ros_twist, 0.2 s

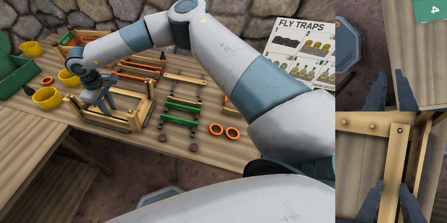R 560 99 30, -4 -5 -100, -82 57 0, 33. L 381 436 218, 0 0 -100, 57 82 0, 18. Base. Head -18 54. Camera 124 -20 560, 55 -19 -81, -32 -95 0

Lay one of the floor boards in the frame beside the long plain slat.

right_twist: {linear: {x: 0.000, y: 0.000, z: 0.000}, angular: {x: 0.00, y: 0.00, z: 0.00}}
right_gripper: {position: 0.048}
left_twist: {linear: {x: 0.000, y: 0.000, z: 0.000}, angular: {x: 0.00, y: 0.00, z: 0.00}}
left_gripper: {position: 0.018}
cmd_vel: {linear: {x: 0.000, y: 0.000}, angular: {z: 0.00}}
head: {pan: 0.00, tilt: 0.00}
